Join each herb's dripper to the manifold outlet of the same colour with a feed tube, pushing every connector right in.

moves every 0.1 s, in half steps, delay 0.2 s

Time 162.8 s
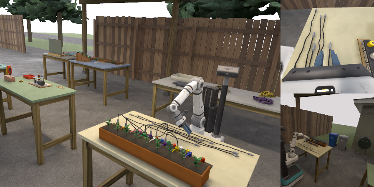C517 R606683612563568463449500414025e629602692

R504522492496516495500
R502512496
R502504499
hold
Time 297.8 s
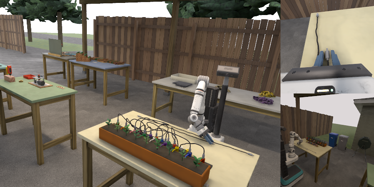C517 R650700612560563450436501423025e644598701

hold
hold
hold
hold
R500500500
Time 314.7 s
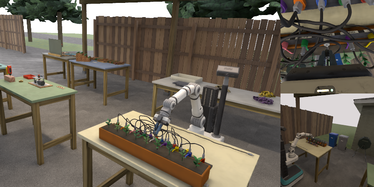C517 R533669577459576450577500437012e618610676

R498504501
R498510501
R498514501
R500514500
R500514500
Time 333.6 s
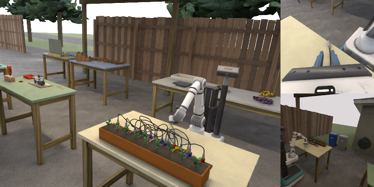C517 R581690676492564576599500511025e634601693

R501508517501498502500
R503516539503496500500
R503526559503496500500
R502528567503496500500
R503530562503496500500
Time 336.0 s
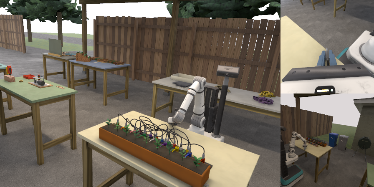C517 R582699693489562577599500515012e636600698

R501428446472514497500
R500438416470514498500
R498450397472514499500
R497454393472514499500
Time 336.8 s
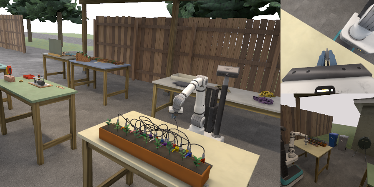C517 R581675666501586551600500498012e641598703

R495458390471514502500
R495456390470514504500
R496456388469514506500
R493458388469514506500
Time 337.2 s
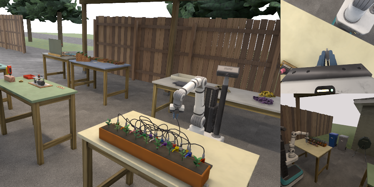C517 R580666644504594533599500488012e637600697

R492462387469514506500
R491464385469514506500
R492466384471514508500
R492466384471514508500
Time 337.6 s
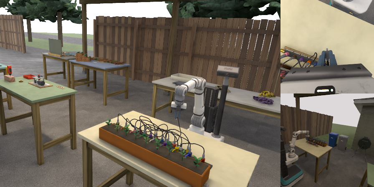C517 R579658622503599512598500478012e633602690

R492468384471514508500
R491472382472514509500
R490476381470516511500
R490480381470516511500
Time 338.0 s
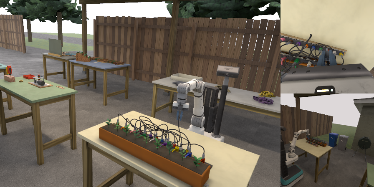C517 R578651598498600493595500469012e629606680

R488488382470514514500
R488498382470514514500
R483518388470516516500
R480538401470518516500
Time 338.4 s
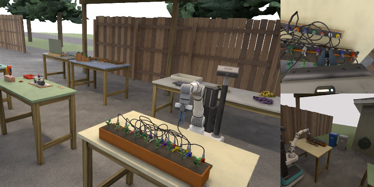C517 R576647575489596475591500459012e626611669

R480562429471514515500
R481576456474512515500
R481576479480510513500
R488566484483508511500
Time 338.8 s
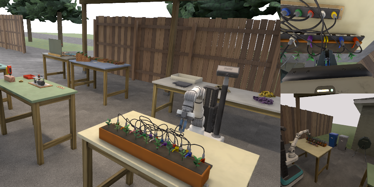C517 R573654555476588458586500449012e627615663

R490554487488508507500
R491540492492506506500
R493522495495502504500
hold
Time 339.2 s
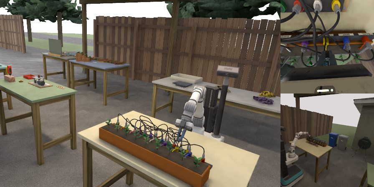C517 R570667551466580450583499444012e628613665

hold
hold
hold
R500502500
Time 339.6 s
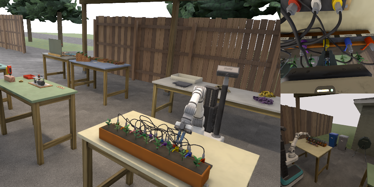C517 R569670550465578449582499443012e628613665

R498506501
R497512502
R492510506
R488506507
R481502512
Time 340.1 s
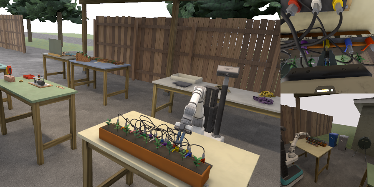C517 R569671551465578449582500443012e628613665

R478502515
R483500514
R492498506
R508492494
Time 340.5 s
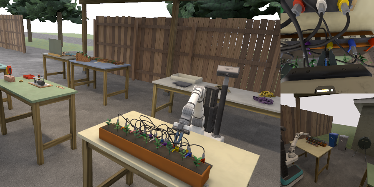C517 R566672553465578449582499443012e627613666

R519484485
R522484485
R517492489
R509500493
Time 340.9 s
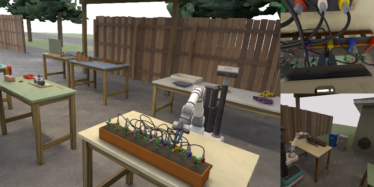C517 R566670552465578449582500443012e628613665

R505506496
hold
R500502500
hold
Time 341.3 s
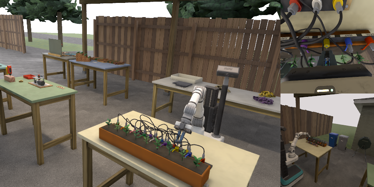C517 R568670551465578449582500443012e628613665

hold
R499504498
R499508498
R499512498
R502514499
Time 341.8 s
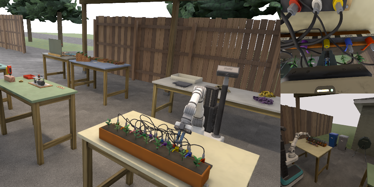C517 R568670551465578449582500443012e628613665

R502516499
R500518500
R500522500502500499500
R500528500
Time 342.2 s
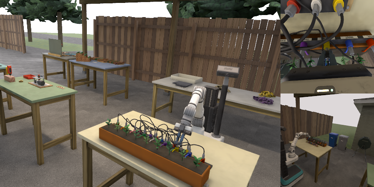C517 R568673550465578449582500443012e628613664

R500528497506500498500
R500528497
R500526497505500496500
R502520499
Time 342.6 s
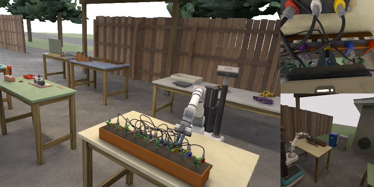C517 R568675550464578448582500443012e628614664

R502512499503500498500
R502504499502500499500
R503500500
R503498500
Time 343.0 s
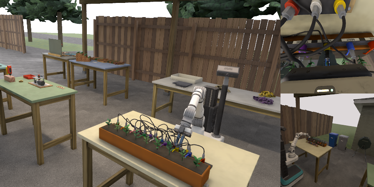C517 R568675550464578449582500443012e628614663

R503496500
hold
hold
hold
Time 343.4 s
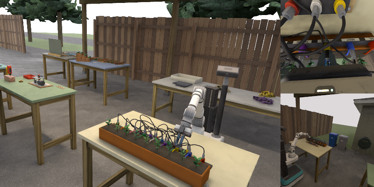C517 R568675550464578449582500442012e628614664

R501496502500500500513
hold
hold
R500502500
hold
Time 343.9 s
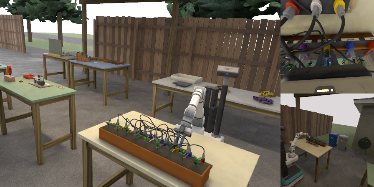C517 R568675550464578450582500442023e628614664

hold
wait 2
R505482509497502500525
R512462519497504500500
R519438531498506501500
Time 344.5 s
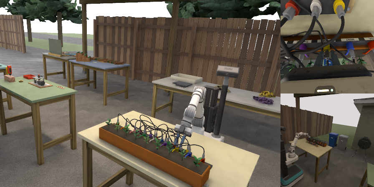C517 R569675550464579449582500442025e628614664

R524428537498506501500
R530418545497508502500
R535414554497510502500
R544424565497510502500
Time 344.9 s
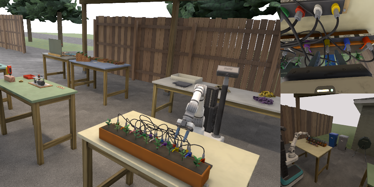C517 R572665555462578449580500440050e632609670

R549438576498510501500
R554452582498510501500
R558460584498510501500
R557470582497510502500
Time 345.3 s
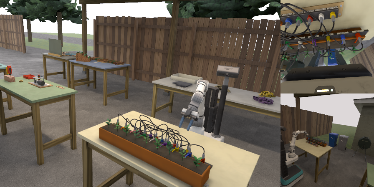C517 R580650568458576450576500435050e639603684

R553474580500508503500
R546478571500508503500
R540482560498506501500
R533486548498506501500
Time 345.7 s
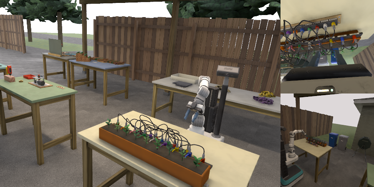C517 R590643582453574452572499430050e647598701

R527488537500504500500
R515494522
hold
R500500500
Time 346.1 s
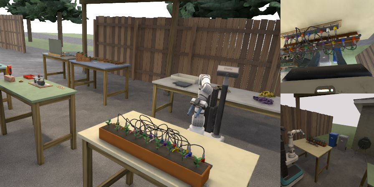C517 R598640595450573453568500427050e650597712

hold
hold
hold
hold
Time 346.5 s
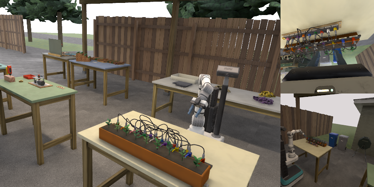C517 R599639596450573453568500427050e651597714

hold
hold
hold
hold
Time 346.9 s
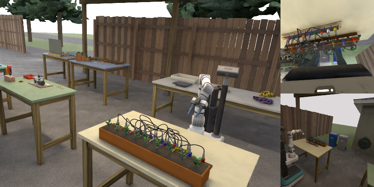C517 R599639596450573453568500427050e651597713

hold
hold
hold
hold
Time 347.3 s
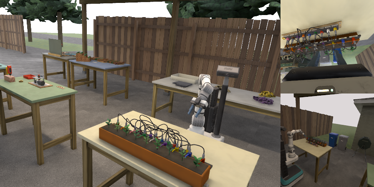C517 R599639596450573453568500427050e651597713

done
